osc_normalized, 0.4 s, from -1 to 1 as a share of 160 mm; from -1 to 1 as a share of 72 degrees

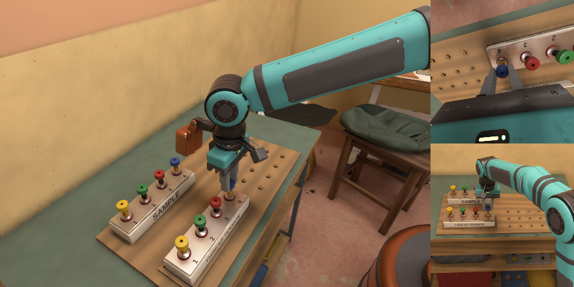R 768 92 825, 0 0 -100, 28 96 0, 26. Camera 646 530 1279, 27 -76 -59, -95 -30 -4

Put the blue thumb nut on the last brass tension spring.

[-0.001, -0.001, -0.003, -0.001, 0.002, -0.208, 1.00]
